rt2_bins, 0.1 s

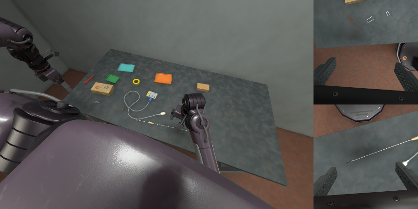R 374 21 1002, 0 0 -100, 0 100 0, 110. L 226 695 1084, 0 0 -100, 0 -100 0, 110. Base. Camera 112 38 1566, 45 24 -86, 47 -88 0

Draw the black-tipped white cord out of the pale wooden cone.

0 128 128 128 128 128 128 0 128 128 128 128 128 128 0 131 147 128
